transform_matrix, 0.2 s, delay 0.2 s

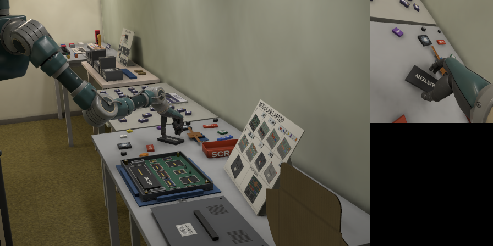R 632 -255 35, -1 1 -100, 100 -1 -1, 66, tips 15 6 125, 24 87 126, 7 87 125, -10 40 66, -22 39 59. Base. Camera -902 -1751 704, 71 65 -28, 67 -74 -4
matrix: 0.010 1.000 -0.007 0.632 1.000 -0.010 0.006 -0.255 0.006 -0.007 -1.000 0.035; gripper: 0.066; thumb: 0.015 0.006 0.125; index: 0.024 0.087 0.126; middle: 0.007 0.087 0.125; ring: -0.010 0.040 0.066; little: -0.022 0.039 0.059
base: 0.000 0.000 0.000

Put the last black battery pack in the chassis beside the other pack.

matrix: 0.010 1.000 -0.005 0.634 1.000 -0.010 0.006 -0.250 0.006 -0.005 -1.000 0.013; gripper: 0.055; thumb: 0.015 0.012 0.125; index: 0.024 0.082 0.126; middle: 0.007 0.079 0.125; little: -0.021 0.039 0.059
